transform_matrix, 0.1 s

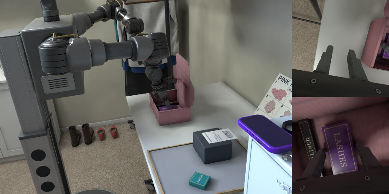R 530 48 846, 31 -1 -95, -3 -100 0, 62. L 500 266 965, 31 -9 -95, -3 -100 8, 30. Base. Camera 188 -1186 1491, 17 90 -41, 97 -22 -8
right matrix: 0.950 -0.028 0.310 0.530 -0.027 -1.000 -0.008 0.048 0.310 -0.001 -0.951 0.846; gripper: 0.062
left matrix: 0.951 -0.033 0.308 0.500 -0.005 -0.996 -0.091 0.266 0.310 0.085 -0.947 0.965; gripper: 0.030
base: 0.000 0.000 0.000

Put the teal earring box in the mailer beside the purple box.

right matrix: 0.950 -0.028 0.310 0.528 -0.027 -1.000 -0.008 0.047 0.310 -0.001 -0.951 0.865
